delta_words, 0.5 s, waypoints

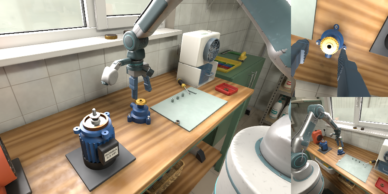R -34 397 695, 0 100 0, -73 0 -69, 72. Base. Camera 539, 2 50 86, 100 -3 0

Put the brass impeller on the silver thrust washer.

R right 2 down 54 away 1 B500500500
